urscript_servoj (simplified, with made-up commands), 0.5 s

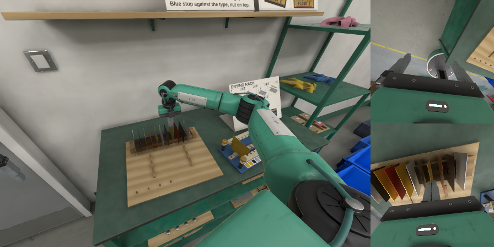R joints 80 41 -80 77 -98 91 48, 698 -304 127, 0 0 -100, -22 -98 0, 0. L joints 98 55 -86 107 97 -98 53, 553 288 263, 0 0 -100, 0 -100 0, 110. Torso joints 622. Base. Head -32 38. Camera 130 -45 625, 67 -41 -62, -53 -85 0
right: servoj([1.3992, 0.7211, -1.4008, 1.3454, -1.7118, 1.5962, 0.8302])
right: rq_move(255)
left: servoj([1.7126, 0.9658, -1.5077, 1.8757, 1.7014, -1.7156, 0.9225])
left: rq_move(0)
set_torso([0.622])
set_base([0.000, 0.000, 0.0000])
set_head([-0.5548, 0.6667])

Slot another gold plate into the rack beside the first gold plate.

right: servoj([1.4926, 0.8697, -1.3443, 1.5149, -1.6357, 1.7344, 0.8257])
set_base([0.000, 0.000, -0.0002])
